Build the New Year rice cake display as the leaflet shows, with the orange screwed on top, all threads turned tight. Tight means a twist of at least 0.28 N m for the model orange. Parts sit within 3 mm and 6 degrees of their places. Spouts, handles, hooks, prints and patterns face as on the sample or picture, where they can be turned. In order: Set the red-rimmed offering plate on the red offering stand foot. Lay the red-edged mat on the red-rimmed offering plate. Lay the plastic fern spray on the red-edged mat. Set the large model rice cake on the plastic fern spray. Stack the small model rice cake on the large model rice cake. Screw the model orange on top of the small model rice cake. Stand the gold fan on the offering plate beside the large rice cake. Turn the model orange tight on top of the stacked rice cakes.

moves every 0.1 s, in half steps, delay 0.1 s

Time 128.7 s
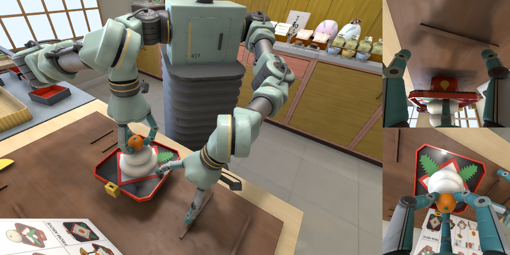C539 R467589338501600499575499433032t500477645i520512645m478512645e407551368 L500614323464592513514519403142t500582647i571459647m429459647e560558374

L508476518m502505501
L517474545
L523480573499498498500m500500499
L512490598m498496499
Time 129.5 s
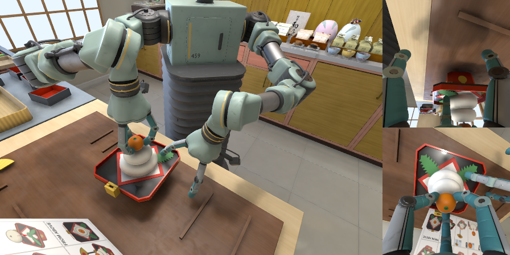C539 R467589338501600499575499433032t500477645i520512645m478512645e407551368 L501612340465593512515518403142t500582647i571459647m429460647e578563376

L493516519
L503510503
L507506497
L510502493
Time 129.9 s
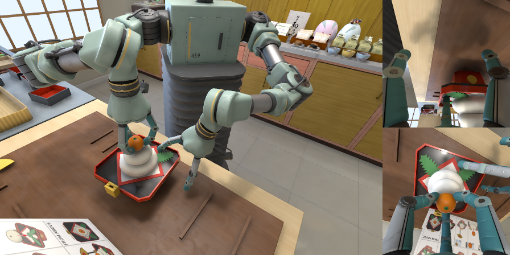C539 R467589338501600499575499433032t500477645i520512645m478512645e407551368 L499614345465593512515518403142t500582647i571459647m429459647e578567377

L509500491m501500500
L509498491
L509498491
L510498493m502502501
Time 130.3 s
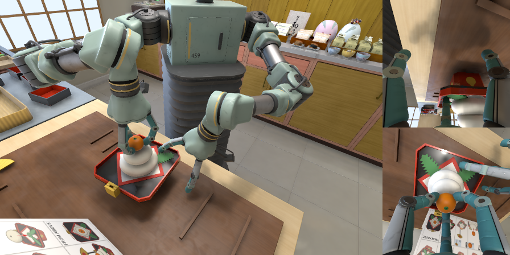C539 R467589338501600499575499433032t500477645i520512645m478512645e407551368 L500615344465593512515518403142t500582647i571459647m428458646e578567377

L510498493
L508498494m503503501
hold
hold
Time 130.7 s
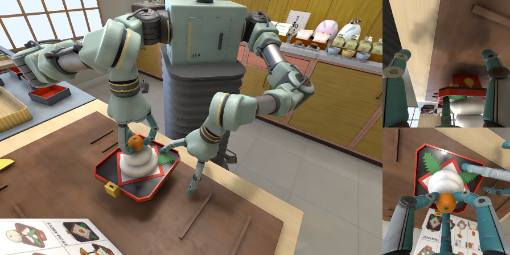C539 R467589338501600499575499433032t500477645i520512645m478512645e407551368 L502615342465593512515518403142t500582647i571459647m428458646e579566377

hold
hold
hold
Lm502502502
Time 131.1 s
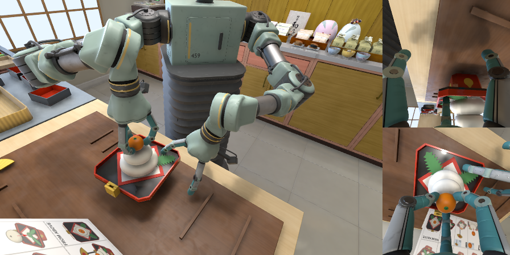C539 R467589338501600499575498433032t500477645i520512645m478512645e407551368 L502615342465593512515518403142t500582647i571459647m429459646e579566377

L500500500
Lm502503502
L500500500499500498500
hold
L501500502
hold
Rt500528485i467481477m536480476
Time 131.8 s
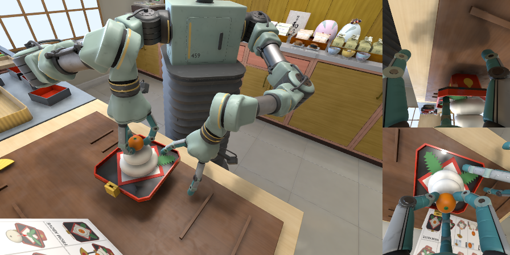C539 R467589338501600499575498433032t500477645i520512645m478512645e407552368 L502615342465593512515518403142t500582647i571459647m429459647e579566377

R501508502t500512495i484491493m517490493 Lm503503501
R501502502503498503500t500499500i500500501m500500501
R501500502t500498500i501501500m499500500
R501498502t500498500i502501500m498501500
R501494502t500498500i503502500m498501500 Lm503504501
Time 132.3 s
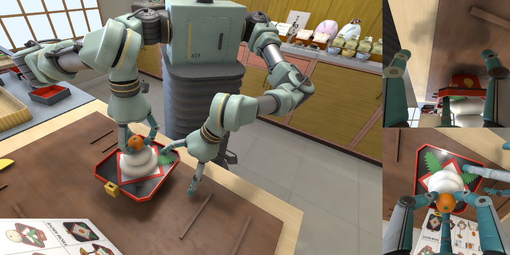C539 R467589338500600500575500434037t500474646i522513646m476513646e407551367 L502615342465593512515518403142t500582647i571459647m429459646e579566377

R501492502t500494500i506504500m495503500
R502490504500476500500t500492501i507504501 Lm503504502
R502492504500446500500t500494501i505503501
R502494504500406500500
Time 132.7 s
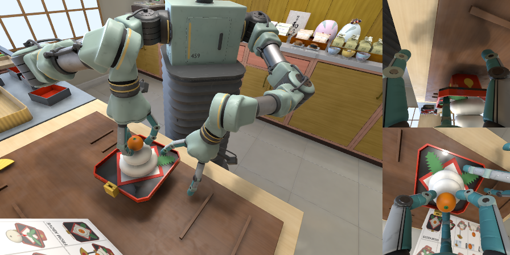C539 R467588338500600501576500435048t500468646i527516646m472516646e407550367 L502615342465593512515518403142t500582647i571459647m429459646e579566377

R501496502500378500500
R501496502500360500500
R501496502500354500500 Lm504502502
R501496502500352500500
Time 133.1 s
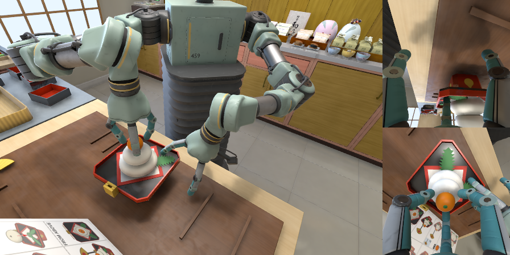C539 R467588338500600501599500489052t500465647i529517646m471516646e406546367 L502615342465593512515518403142t500582647i571459647m428460646e579566377

R502498504500352500500
R502498504500350500500
R502498504500350500500 Lm505502502
R501496502500350500500
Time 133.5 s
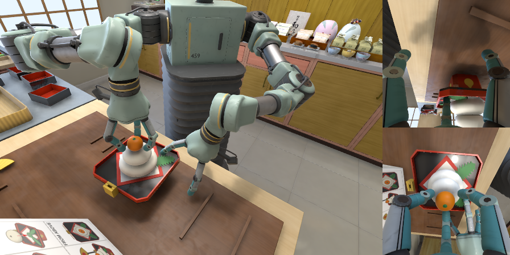C539 R467588338500600501576500566052t500465647i529517646m471517646e405541368 L502615342465593512515518403142t500582647i571459647m428460646e579566377

R501496502500352500500
R501496502500352500500
R501498502500350500500 Lm505501502
R502498504500350500500
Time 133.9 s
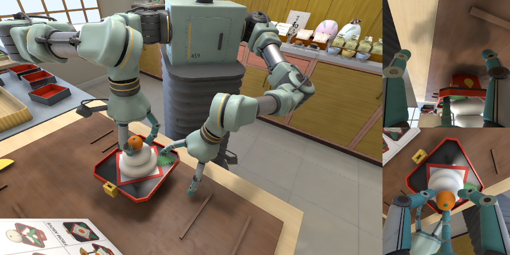C539 R467588338500600500502500600052t500465647i529517646m471517646e405536369 L502615342465593512515518403142t500582647i571459647m428459647e579566377

R502498504500350500500
R502496504500350500500 Lm506502502
R502496504500350500500
R503496501500350500500
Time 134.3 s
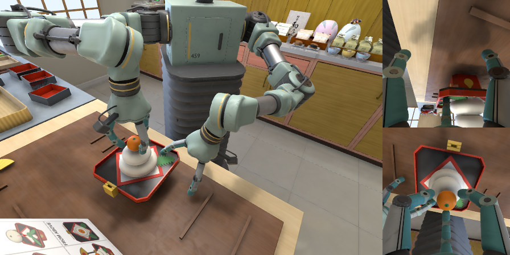C539 R467588338500600500427500569052t500465647i529517646m471517646e405532369 L502615342465593512515518403142t500582647i571459647m428459647e579566377

R503498501500350500500
R501498502502352499500
R501498502500352500500
R502496504500352500500
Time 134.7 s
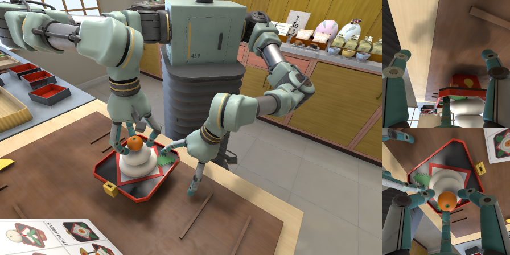C539 R467588338500600500400500492052t500465647i529517646m471517646e405529370 L502615342465593512515518403142t500582647i571459647m429459647e579566377

R502496504500350500500
R502496504500350500500
R501498502500350500500
R501498502500364500500
